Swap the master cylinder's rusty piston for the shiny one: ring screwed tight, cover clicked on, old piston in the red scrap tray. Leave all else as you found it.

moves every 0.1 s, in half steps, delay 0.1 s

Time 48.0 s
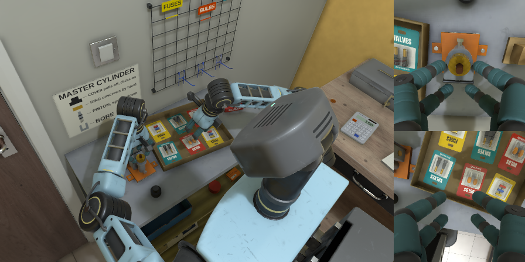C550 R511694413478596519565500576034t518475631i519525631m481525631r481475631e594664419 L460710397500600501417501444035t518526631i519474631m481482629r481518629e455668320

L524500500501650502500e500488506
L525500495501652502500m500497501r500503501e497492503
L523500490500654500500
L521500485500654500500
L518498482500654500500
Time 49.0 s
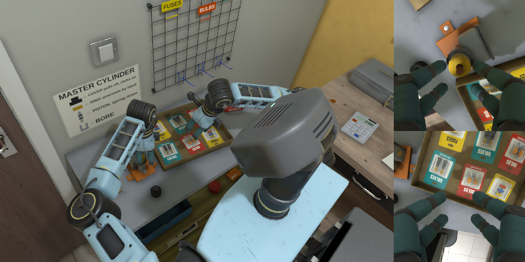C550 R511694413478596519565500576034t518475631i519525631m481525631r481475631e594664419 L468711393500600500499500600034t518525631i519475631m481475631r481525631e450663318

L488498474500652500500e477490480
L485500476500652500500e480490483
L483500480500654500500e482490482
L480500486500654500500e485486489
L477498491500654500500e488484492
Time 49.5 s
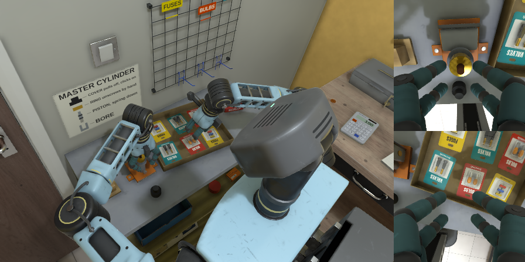C550 R511694413478596519565500576034t518475631i519525631m481525631r481475631e594664419 L465711388500600500588500547034t518525631i519475631m481475631r481525631e445661314

L475498495500652500500
L474500501500652500500
L477498507500652500500
L481500511501652502500
L485498516503652500500
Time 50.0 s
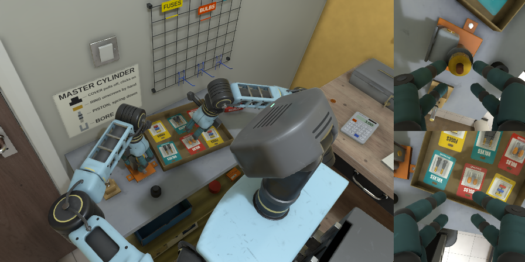C550 R511694413478596519565500576034t518475631i519525631m481525631r481475631e594664419 L460711389500600500583500444034t518525631i519475631m481475631r481525631e443657313

L489500518500654500500
L493498519500646500500
L496498514500606500500
hold
hold
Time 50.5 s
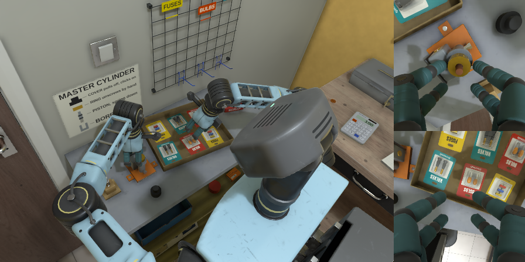C550 R511694413478596519565500576034t518475631i519525631m481525631r481475631e594664419 L458711392500600500502500400034t518525631i519475631m481475631r481525631e445654316

hold
hold
hold
L500498497501498502500t500490500i500505500m500505500r500495500
L500498497501494502500
L499500496500490500500t500495500i500505500
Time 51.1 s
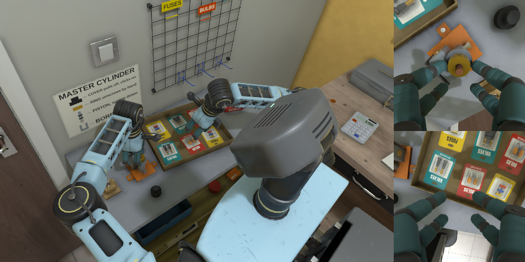C550 R511694413478596519565500576034t518475631i519525631m481525631r481475631e594664419 L458711393500600500497500400028t518521631i519477631m481477631r481523631e445654317

L500500494500486500500t500501500i500502500m500505500r500495500
L500500494500478500500i500500499m500505500r500495500
L501500492500466500500t500496499i500504499m500503499r500497499
L501498486502430499500t500489497i500513496m500510496r500490496
L506498479502392499500t500484494i500521492m500517492r500483492e491516487
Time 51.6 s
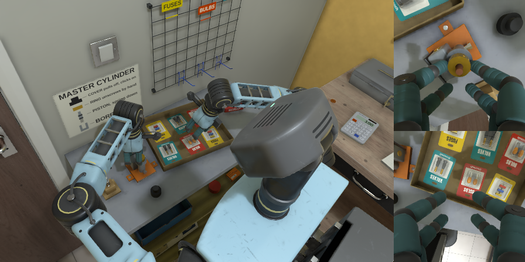C550 R511694413478596519565500576034t518475631i519525631m481525631r481475631e594664419 L458711392500600500513500401025t518520631i519478631m481483631r481516631e445654316

L510498478502366499500t500483494i500523491m500518492r500482492
L513498478500354500500i500524491
L518498482499348498500t500484494
L521498485499346498500
L523498490499346498500
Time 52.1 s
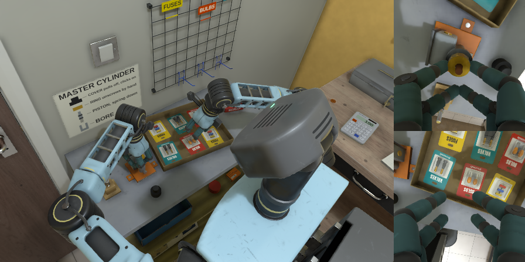C550 R511694413478596519565500576034t518475631i519525631m481525631r481475631e594664419 L461711388500600500588500453022t518518631i519480631m481494626r481506626e443657313

L523498496500348500500
L523498502500348500500e515520508
L521498506500348500500e518520511
L519498510502346499500e521522516
L516498513502346499500
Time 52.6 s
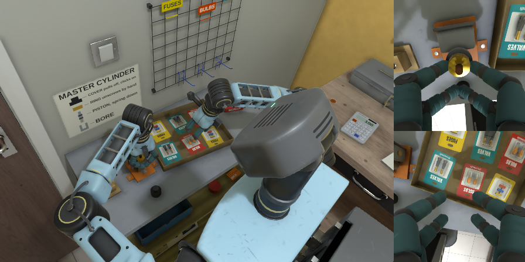C550 R511694413478596519565500576034t518475631i519525631m481525631r481475631e594664419 L466711389500600500583500556022t518519631i519480631m481494626r481506626e445660314

L511498517500346500500
L507498520500346500500
L501498520500348500500
L497498521500348500500
L492498518500348500500
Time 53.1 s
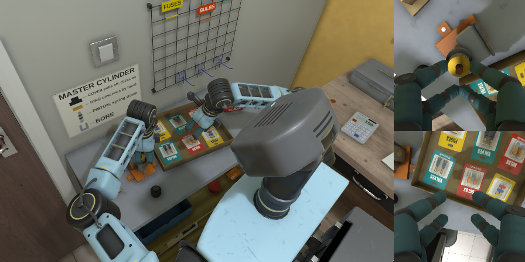C550 R511694413478596519565500576034t518475631i519525631m481525631r481475631e594664419 L468711393500600500489500599022t518519631i519480631m481494626r481506626e449663318

L487498516500346500500
L483498514500346500500e522512513
L479498510500348500500e519514510
L477498504500348500500
L476500500500348500500
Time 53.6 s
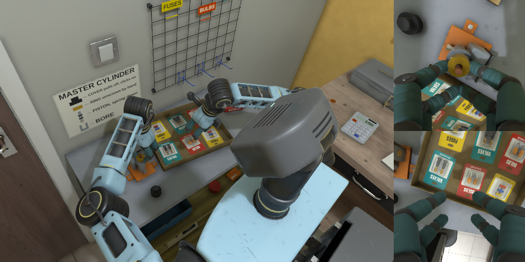C550 R511694413478596519565500576034t518475631i519525631m481525631r481475631e594664419 L464711397500600500407500536022t518519631i519480631m481494626r481506626e454665321

L476498494500348500500
L475498490500348500500
L480496486500348500500
L484494482500356500500
L489494483500396500500
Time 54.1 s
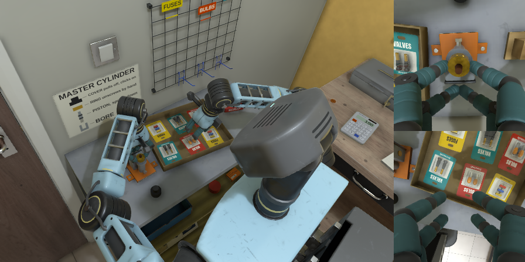C550 R511694413478596519565500576034t518475631i519525631m481525631r481475631e594664419 L460711396500600500424500435022t518518631i519480631m481494626r481506626e454668320

L494496490500442500500
hold
L502498496
hold
hold
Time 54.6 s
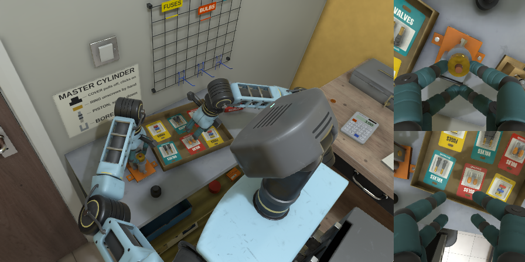C550 R511694413478596519565500576034t518475631i519525631m481525631r481475631e594664419 L459710395500600500452500412022t518518631i519480631m481494626r481506626e454670319

L500498497
Rt500505500i500495500m500495500r500505500 L500492497
L500480497e504496505
L500466497
Rt500503499i500495499m500495499r500505499 L500454497
R492500494500498500500t501500500i500499500m500499500r500501500 L497452484503504500500
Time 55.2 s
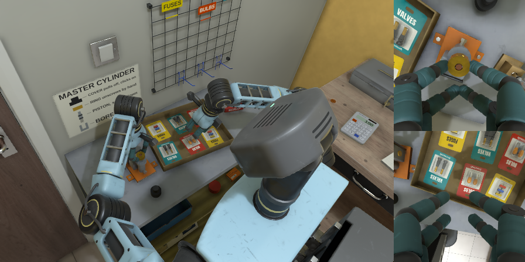C550 R511694413478596519565500576024t518480631i519520631m481520631r481480631e594664419 L459707395500600500451500413022t518518631i519480631m481494626r481506626e454669320

R476502484500494500500t500503500i500495499m500495499r500505499 L493460458508512501500
R451504471501486502500t500500501i500501501m500501501r500499501 L485482426514522501500i499524490
R424508457501478502500 L480512399518532500500
R401510445503474503500 L475538379520540502500
R387512439501470504500i500501500m500501500r500499500 L478552369521544503500
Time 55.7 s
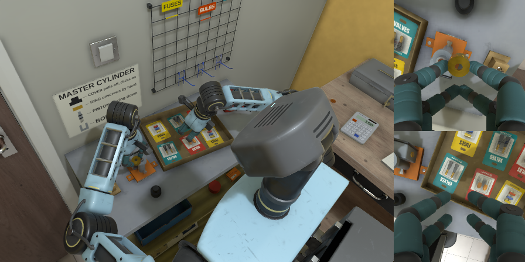C550 R502695408476595517558500581022t519481631i519519631m481519631r481481631e587667419 L456703384500600509441507420022t518518631i519480631m481494626r481506626e447673310

R382514435501468504500 L478554366522544505500
R380514434502466506500 L479554365521544506500
R383518437504468505500 L482554368522542507500
R388524440504470507500 L483552372521540509500
R412534452502476506500 L486544388518536508500
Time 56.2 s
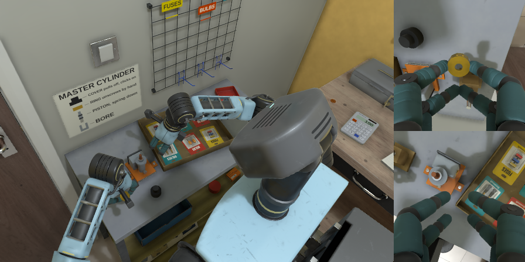C550 R477699396471595512539500592022t519481631i519519631m481519631r481481631e563671416 L451714358501597525419516443022t518518631i519480631m481494626r481506626e439682275

R444542469502484506500 L490534411514528507500
R473538484 L496522443510520505500i499524489
R490526495500496503500 L499510472i499524489
R500512500 L501502489i499524489
Li499524490
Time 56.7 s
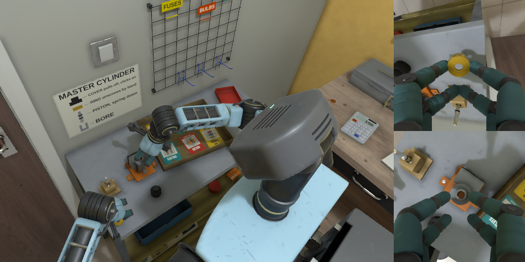C550 R467706390468594511530500595022t519481631i519519631m481519631r481481631e554673412 L449719344502594534410516459022t518518631i519480631m481494626r481506626e439677250

Li499524490
Li499524490
Li499524490
Lt501484494i499524489
L504500502i499524489
R504500502 Li499524489
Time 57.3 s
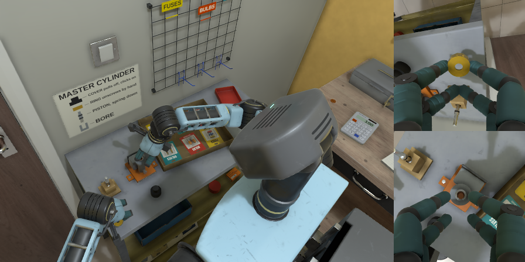C550 R467706391467594510530500595022t519481631i519520631m481519631r481481631e554673412 L449719343502594533410516459022t519518631i519480631m481494626r481506626e439676249

Li499524490
R504498502 Li499524490
Li499524490
hold
hold
R502510499
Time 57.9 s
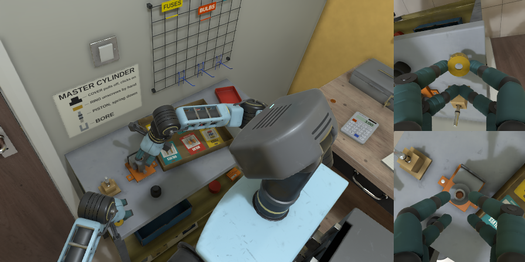C550 R468706391467594510530500595022t519481631i519520631m481519631r481481631e555673412 L449720343502594533410516459022t519518631i519480631m481494626r481506626e439677250

R502522499
R501530502
R501530502e503516492
R503520500500502500500
hold
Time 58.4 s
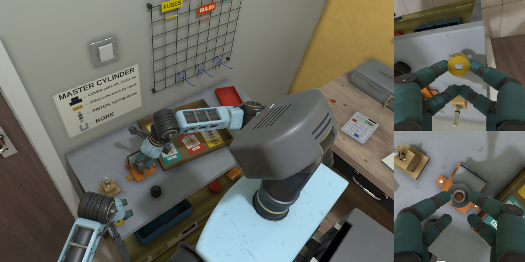C550 R467711391467594510530500595022t519481631i519520631m481519631r481481631e556675412 L449720344502594533410516459022t519518631i519480631m481494626r481506626e439677250

hold
R502500499
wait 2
Rt500506500i500495500m500495500r500505500
hold
Rt500506500i500495500m500495500r500505500
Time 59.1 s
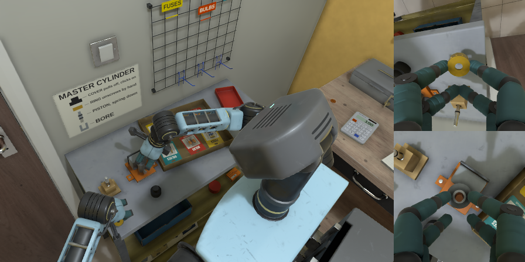C550 R467711391467594511531500595018t519484631i519518631m481518631r481483631e556676411 L449720343502594533410516459022t519518631i519480631m481494626r481506626e439677250

Rt500506500i500495500m500495500r500505500
Rt500506500i500495500m500495500r500505500
Rt500506500i500495500m500495500r500505500
Rt500500499i500495500m500495500r500505500
Ri500500499m500495500r500505500
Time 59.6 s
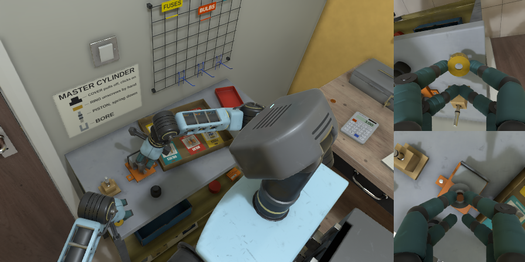C550 R467711391467594511531500595006t519490632i519512632m481510631r481490631e556676411 L449720343502594533410516459022t519518631i519480631m481494626r481506626e439677250

Ri500500499m500495500r500505500
Rt500509497i500489495m500491496r500509496
Rt500521490i500470483m500474483r500526483
Rt500531481i500458468m500462467r500538467
R503492500t500532477i500455461m500460462r500540462
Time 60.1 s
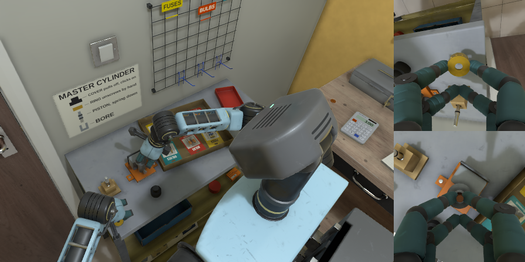C550 R467712391468594511531500595002t519491631i519510631m481505630r481495630e556676411 L449720343502594533410516459022t519518631i519480631m481494626r481506626e439677250

R503478500i500456462
R503464500m500461463r500539463
R503452500501500502500
R504450499t500531478
R504444499
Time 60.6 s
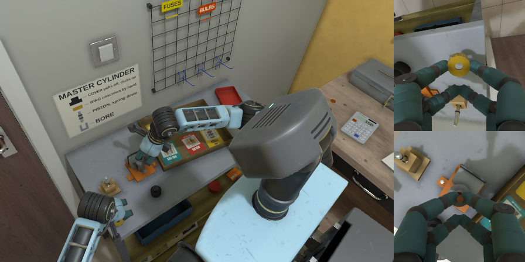C550 R467707391468594511531500595001t519492630i519509631m481505630r481496630e555674412 L449720344502594533410516459022t519518631i519480631m481494626r481506626e439677250

R504440499 Lt499484494i501524489
R503436497 Li501524489
R503444497 Li501524489
Li501524489
Li502524489
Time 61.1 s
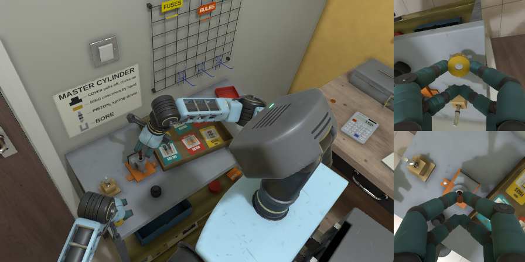C550 R467695391467594511531500595001t518492630i519509631m481505630r481496630e552670413 L449720343502594533410516459022t518518631i519480631m481494626r481506626e439677250

Li501524489
Li501524489
R503498500 Li501524489
R507498499500502500500t500529481i500458465m500463467r500537467 Li501524489
R524496500496518501500t500524486i500464474m500468475r500532475 Li501524489
R548492504490538503500t500520490i500469481m500474482r500526482 Li501524489
